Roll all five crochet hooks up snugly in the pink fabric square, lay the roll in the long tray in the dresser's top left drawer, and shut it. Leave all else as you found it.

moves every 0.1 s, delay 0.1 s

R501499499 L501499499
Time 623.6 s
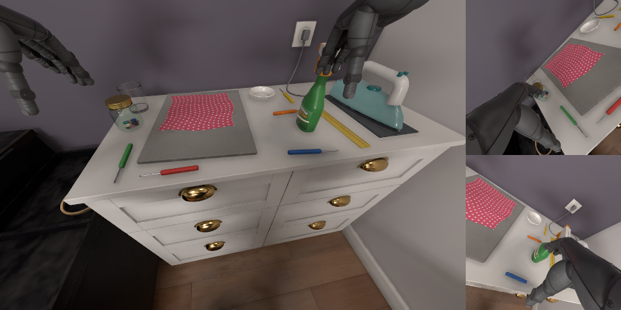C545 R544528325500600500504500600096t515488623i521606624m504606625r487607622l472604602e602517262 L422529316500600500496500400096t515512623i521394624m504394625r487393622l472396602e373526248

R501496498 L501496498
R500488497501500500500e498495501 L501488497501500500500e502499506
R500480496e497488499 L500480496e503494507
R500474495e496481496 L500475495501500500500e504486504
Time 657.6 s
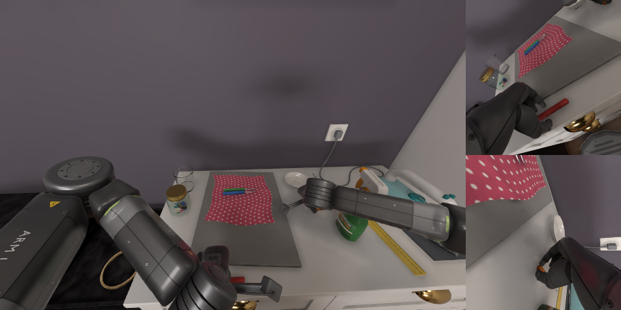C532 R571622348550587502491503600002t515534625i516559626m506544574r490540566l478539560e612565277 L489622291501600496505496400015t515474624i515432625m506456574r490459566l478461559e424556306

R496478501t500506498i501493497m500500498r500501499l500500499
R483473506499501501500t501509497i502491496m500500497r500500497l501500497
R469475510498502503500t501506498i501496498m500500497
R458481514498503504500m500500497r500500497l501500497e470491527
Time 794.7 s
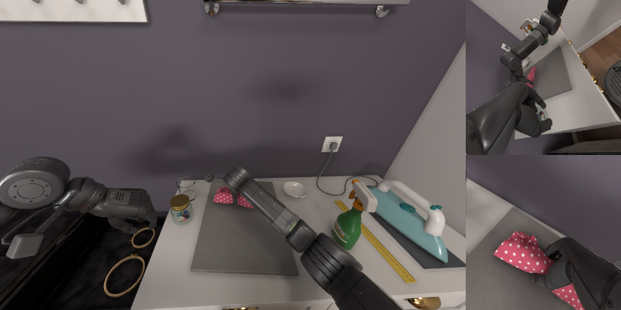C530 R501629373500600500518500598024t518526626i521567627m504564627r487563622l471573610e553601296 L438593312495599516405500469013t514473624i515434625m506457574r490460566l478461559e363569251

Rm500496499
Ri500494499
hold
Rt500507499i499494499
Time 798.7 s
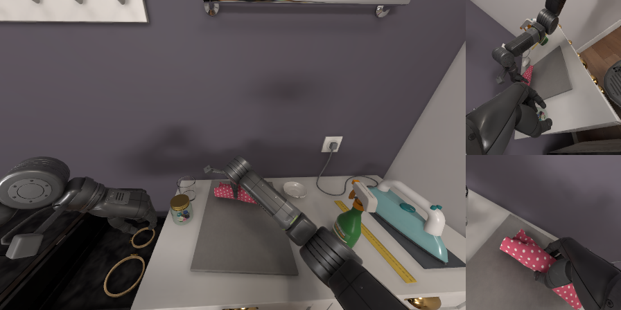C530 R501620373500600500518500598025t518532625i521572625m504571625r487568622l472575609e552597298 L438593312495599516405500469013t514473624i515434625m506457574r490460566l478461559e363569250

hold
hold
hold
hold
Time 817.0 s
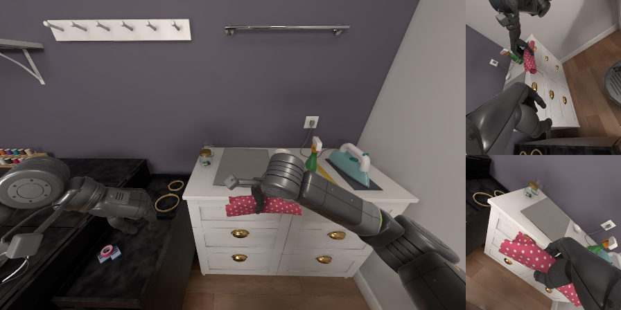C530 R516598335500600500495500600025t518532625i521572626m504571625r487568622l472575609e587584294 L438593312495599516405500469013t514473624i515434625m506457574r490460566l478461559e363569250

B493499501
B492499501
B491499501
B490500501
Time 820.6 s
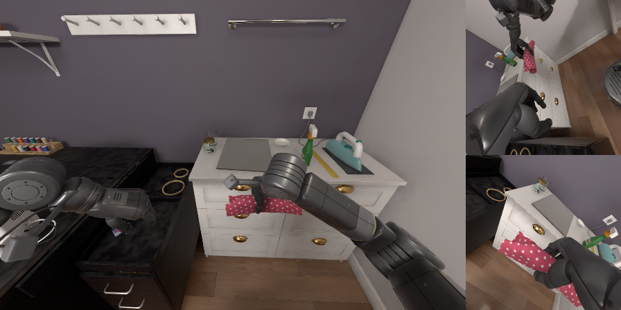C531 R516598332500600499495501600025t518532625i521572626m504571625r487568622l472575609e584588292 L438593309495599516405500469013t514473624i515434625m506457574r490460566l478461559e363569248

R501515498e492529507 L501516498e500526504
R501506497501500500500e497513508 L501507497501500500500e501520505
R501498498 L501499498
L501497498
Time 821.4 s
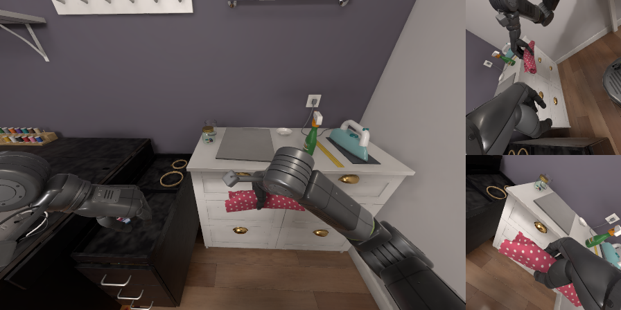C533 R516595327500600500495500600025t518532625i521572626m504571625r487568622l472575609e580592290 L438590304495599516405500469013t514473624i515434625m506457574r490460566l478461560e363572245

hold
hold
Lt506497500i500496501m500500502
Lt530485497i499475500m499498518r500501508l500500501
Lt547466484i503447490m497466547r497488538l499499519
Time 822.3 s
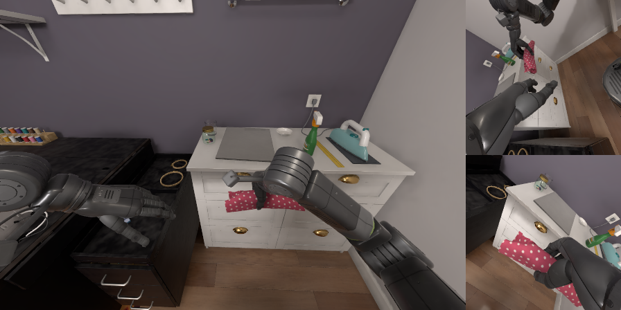C533 R516595327500600500495500600025t518532625i521572626m504571625r487568622l472575609e580592290 L438590304495599516405500469034t570412586i523365605m502362615r482382617l466415605e363572245

Lt493492494i502501501m501498498r501492494l496482488
Lt500500501i499519511m501511508r501504503l498495495
Lt503503503i498541511m501534512r502521509l501507504
Lt502504504i498550501m501552506r503544508l506528510
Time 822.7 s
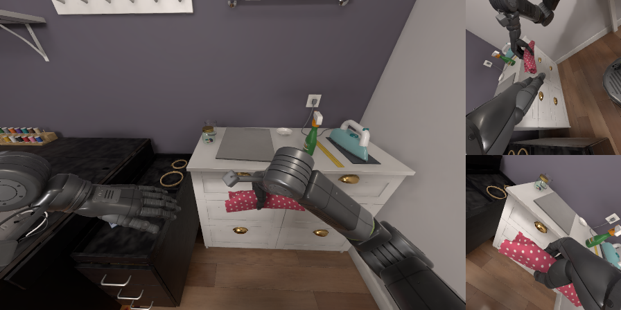C533 R516595327500600500495500600025t518532625i521572626m504571625r487568622l472575609e580592290 L438590304495599516405500469017t559398575i525374610m504359613r483365607l459381589e363572245

Lt502503503i498536492m500546497r503546500l508540504
Lt501502502i499517493m500528491r502532493l507535497
Lt503503501l504521492
Lt503503501r500505497
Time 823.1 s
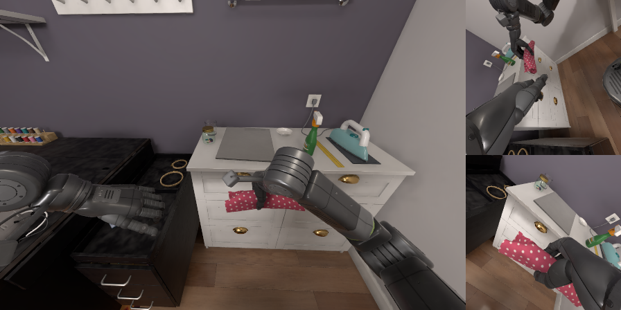C533 R516595327500600500495500600025t518532625i521572626m504571625r487568622l472575609e580592290 L438590304495599516405500469000t561402579i523419605m505414612r487417609l467425594e363572245

Lr500503498l500503499
Lr500502498l497503501
Ll498502501
Ll499504499
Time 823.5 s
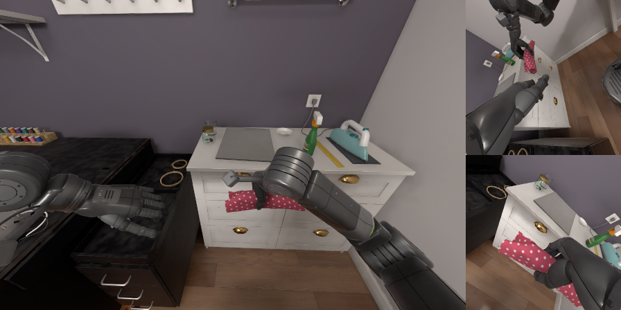C533 R516595327500600500495500600025t518532625i521572626m504571625r487568622l472575609e580592290 L438590304495599516405500469000t564404580i523419605m505416611r487421606l467431592e363572245

Ll500504499
Ll500504499
Ll500504498
Ll500504498
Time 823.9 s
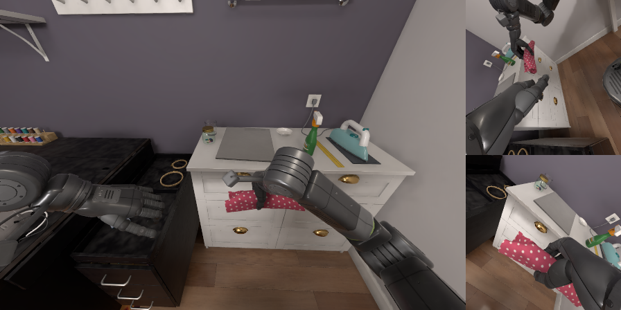C533 R516595327500600500495500600025t518532625i521572626m504571625r487568622l472575609e580592290 L438590304495599516405500469000t564404580i523419605m505416611r487422606l466437591e363572245

Ll500504498
Ll501503498
Ll501503498
Ll501503498
Ll501503498
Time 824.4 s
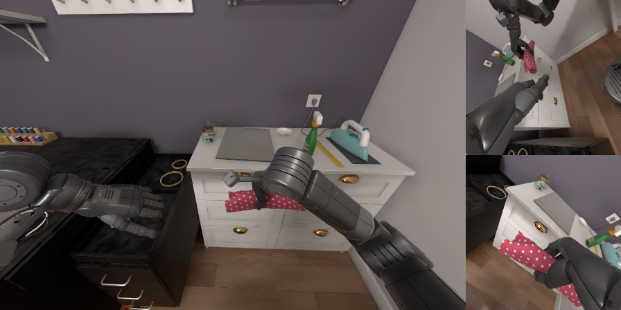C533 R516595327500600500495500600025t518532625i521572626m504571625r487568622l472575609e580592290 L438590304495599516405500469000t564404580i523419605m505416611r487422606l467442588e363572245

Ll501503498
Ll501503498
Ll501503498
L502499499l501503498
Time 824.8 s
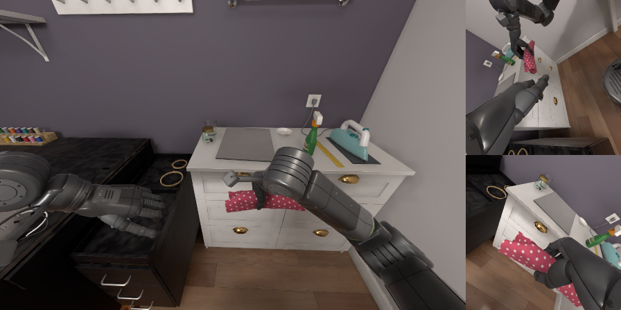C533 R516595327500600500495500600025t518532625i521572626m504571625r487568622l472575609e580592290 L438590304495599516405500469000t564404580i523419605m505416611r487422606l468446585e363572245

Ll501503498
Ll501502498
Ll501502498
Ll501502497
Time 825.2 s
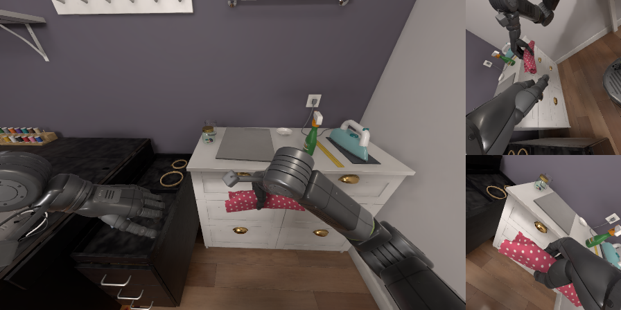C533 R516595327500600500495500600025t518532625i521572626m504571625r487568622l472575609e580592290 L438590304495599516405500469000t564404580i523419605m505416611r487422606l470450582e363572246

R502498499 L503500501501500500500l501502497
R507493498e508493500 L510506509504499497500l501502497
R513487497e514487500 L519514518508499493500l501502497
R516484496e516485499 L526520524510499491500
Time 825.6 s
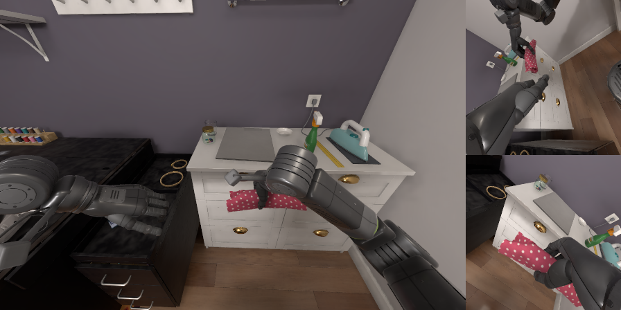C533 R518593327500600500495500600025t518532625i521572626m504571625r487568622l472575609e582591290 L441592308498598520405505468000t564404580i523419605m505416611r487422606l471452579e364574246

R516484496e517483499 L529524528511498490500l501502497
R516485496e519480498 L530525530512498489500l501502497
R516485497e520479497 L531526531512498489500
R515484496e520478495 L531526530513498489500l501502497
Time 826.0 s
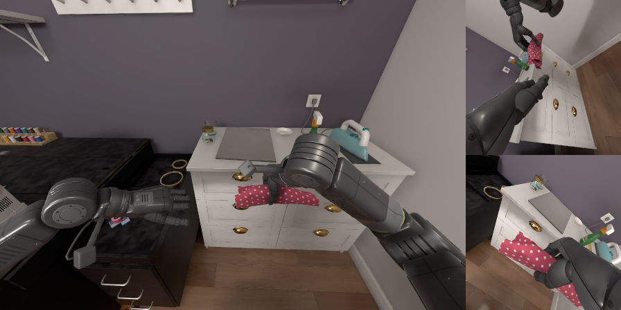C533 R524587325500600500495500600025t518532625i521572626m504571625r487568622l472575609e589583289 L453603321512593535408524468000t564404580i523419605m505416611r487422606l472455575e367585250

R515485496e520478494 L531526530513498489500
R516485496e520478493 L531526530513498489500l500501497
R516485497e519479492 L531526529512498489500l500501497
R515485497e518479491 L525521524510498491500l500501497
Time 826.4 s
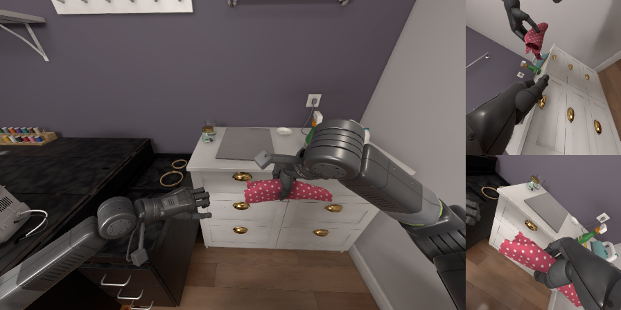C533 R530581324500600500495500600025t518532625i521572626m504571625r487568622l472575609e597574287 L467614335525582552415544472000t564404580i523419605m505416611r487422606l473456571e377601254

R512487497e515481491 L517514517507498494500l501501497
R507492497e509489494 L509507508504499497500l501501497
L503501502l500501497
Ll500501497
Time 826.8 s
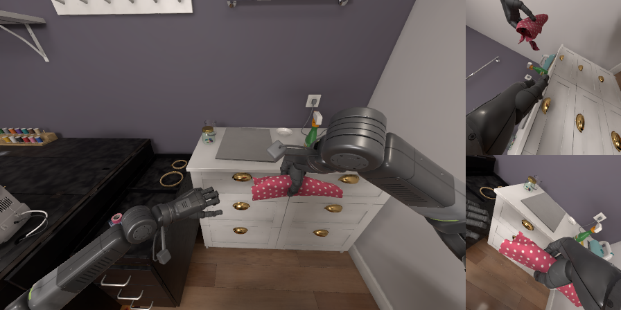C533 R534577324500600500495500600025t518532625i521572626m504571625r487568622l472575609e603567284 L473619341530575559419552474000t564404580i523419605m505416611r487422606l474458567e384611255

Ll500501497
Ll501500497
L500499499l501500497
Ll500500497
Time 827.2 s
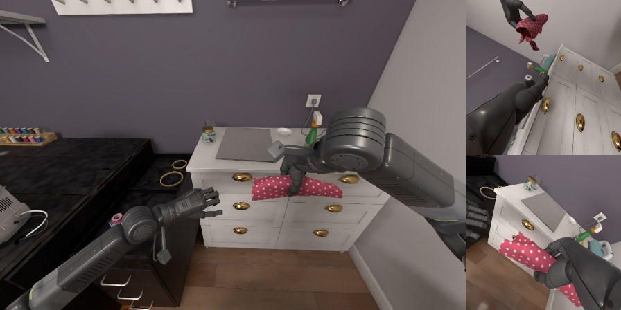C533 R534577324500600500495500600025t518532625i521572626m504571625r487568622l472575609e603567284 L473620341530575559419552474000t564404580i523419605m505416611r487422606l474458563e385611255

R500498499501500500500 Ll500501498
L499498500
Ll500501499
L500499499l500501499
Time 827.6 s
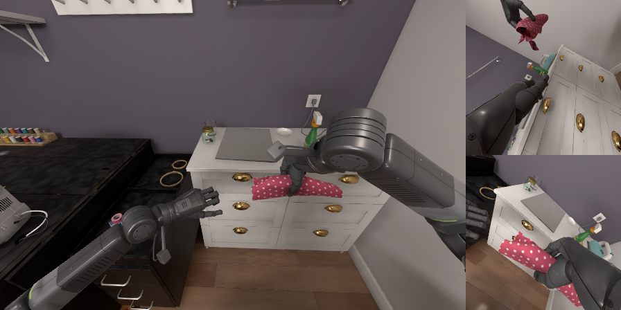C533 R534577324500600500495500600025t518532625i521572626m504571625r487568622l472575609e603567284 L473619342530575559419552474000t564404580i523419605m505416611r487422606l475459561e384611255

Ll501501498
R501499499500497500500e504497497
R501499499500493500500e510493493 Ll501501498
R500499499500488500500
R500499498500485500500 Ll500501498
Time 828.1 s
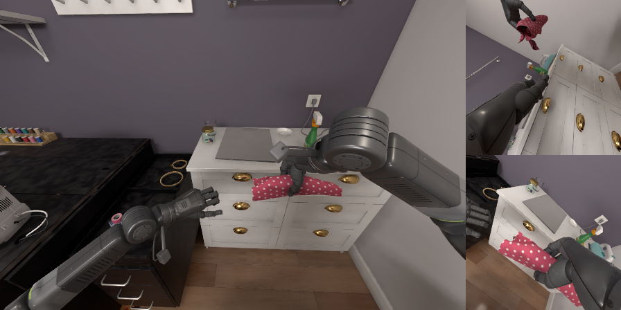C533 R534577324500600500492500600025t518532625i521572626m504571625r487568622l472575609e605565282 L473620341530575559419552474000t564404580i523419605m505416611r487422606l475460559e384611255

R500498499500483501500e510502491
R500499499500483501500 Ll500501498
R501499499500483500500
R500499499500482500500
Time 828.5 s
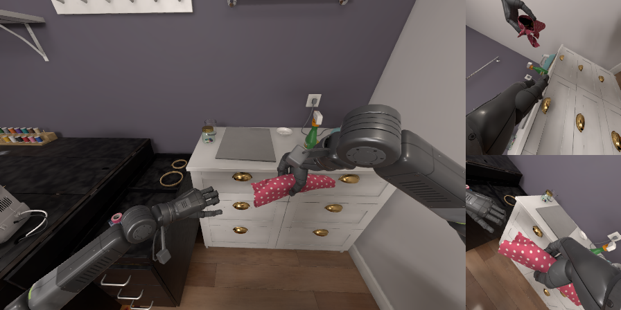C533 R534577323500600500467500594025t518532625i521572626m504571625r487568622l472575609e609566279 L473619341530575559419552474000t564404580i523419605m505416611r487422606l476462557e384611255

R500498499501482500500 Ll500501498
R500499499500483500500
R500499499500483500500e500509499
R500499499500484501500
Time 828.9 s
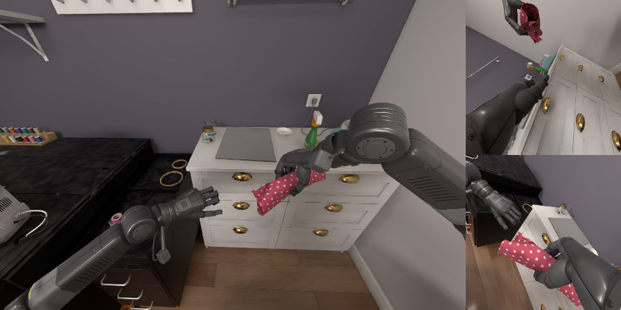C533 R534577323500600500443500582025t518532625i521572626m504571625r487568622l472575609e611568277 L473619341530575559419552474000t564404580i523419605m505416611r487422606l476463555e384611255

R500499499500486500500
R501498499500490500500
R500498499500494500500
hold
